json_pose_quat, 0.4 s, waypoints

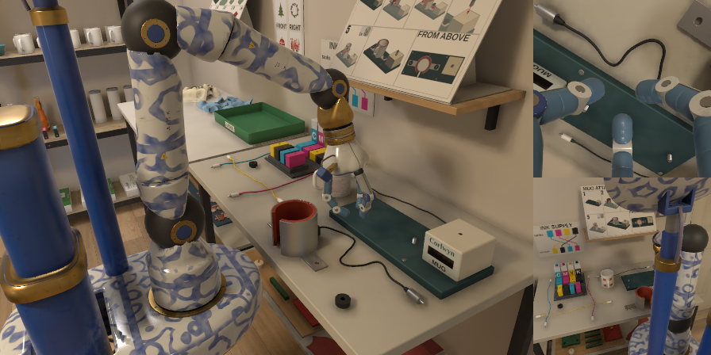R 405 -104 138, 13 -20 -97, 3 98 -20, 29, tips 0 -25 145, 18 11 145, -18 11 145. Base. Camera -66 -675 561, 39 82 -43, 89 -46 -6
{"arm": {"position": [0.405, -0.104, 0.138], "rotation": [0.066, 0.010, 0.993, -0.101], "gripper": 0.029, "thumb": [0.000, -0.025, 0.145], "index": [0.018, 0.011, 0.145], "middle": [-0.018, 0.011, 0.145]}, "base": [0.000, 0.000, 0.000]}

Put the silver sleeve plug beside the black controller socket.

{"arm": {"position": [0.420, -0.245, 0.060], "rotation": [0.111, 0.015, 0.979, -0.170], "gripper": 0.036, "thumb": [0.000, -0.026, 0.147], "index": [0.023, 0.013, 0.147], "middle": [-0.023, 0.013, 0.147]}}
